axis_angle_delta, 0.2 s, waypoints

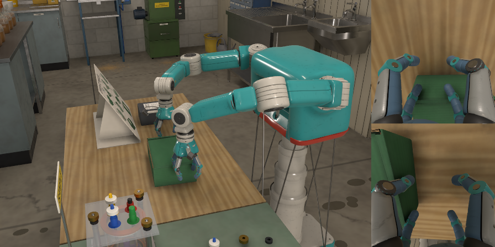R 546 -118 65, 2 8 -100, -78 -62 -6, 82, tips 0 -48 123, 48 0 123, 0 47 124, -48 0 124. L 564 209 74, 2 6 -100, 79 61 5, 63, tips 0 38 123, 38 0 123, 0 -38 123, -37 0 123. Base. Camera 875 1257 777, -26 -87 -43, -95 30 -3

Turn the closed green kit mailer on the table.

right position: -0.1 0.5 0.1; rotation: -0.10 -0.01 -1.00 0.2; gripper: 8.2; thumb: 0.0 0.1 0.1; index: 0.0 0.0 0.0; middle: 0.0 0.0 0.0; ring: 0.0 0.0 0.0
left position: 0.0 -0.7 -0.1; rotation: -0.62 0.39 -0.68 0.3; gripper: 6.2; thumb: 0.0 -0.1 0.0; index: 0.0 0.0 0.0; middle: 0.0 0.0 0.0; ring: -0.1 0.0 0.0
